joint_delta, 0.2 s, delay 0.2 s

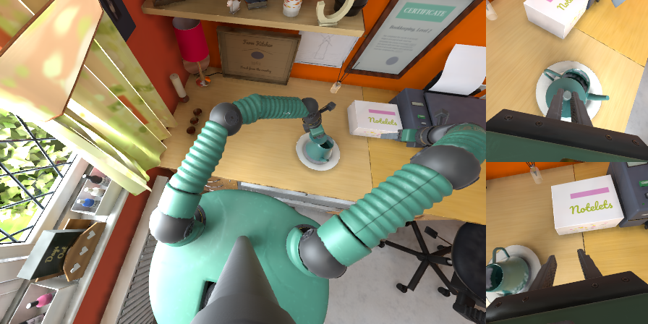R joints 38 57 -14 61 44 52 104, 589 -590 211, 48 6 -88, 12 -99 0, 45. L joints -11 72 57 63 128 -38 -9, 564 -280 178, 19 -51 -84, -94 -35 0, 17. Torso joints 629. Camera 90 5 870, 35 7 -93, 19 -98 0

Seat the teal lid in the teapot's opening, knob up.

R500500500499500501500500 L493506502488502498496484
